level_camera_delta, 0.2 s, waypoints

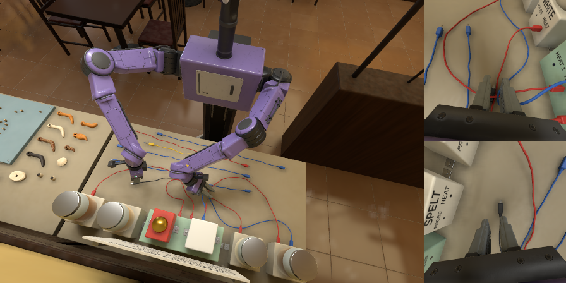R -310 906 284, -20 96 -17, -36 9 93, 21. L 39 934 225, 66 70 -27, -39 0 -92, 21. Base. Camera 993, 5 88 47, 100 -5 0

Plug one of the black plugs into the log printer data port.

R474506500511510495500 L476508498499478501500 B500500500
